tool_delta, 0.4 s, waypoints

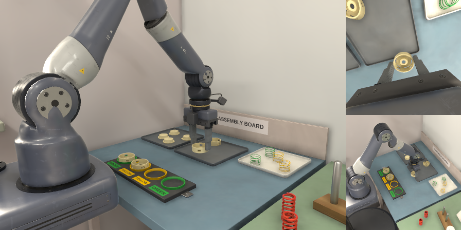R 80 300 847, 0 100 0, 65 0 -76, 54. Base. Camera 365, -1 23 97, 100 4 0

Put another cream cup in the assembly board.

R380491498500499500497 B500500500
